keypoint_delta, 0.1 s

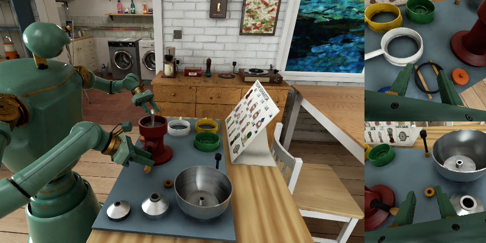R -109 441 586, 76 60 27, 34 0 -94, 36. L -150 477 1047, 61 64 -47, -64 5 -77, 46. Base. Camera 593, 0 45 89, 100 -1 0

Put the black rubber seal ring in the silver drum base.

R500500500 L506527480487508500489512498 B500500500
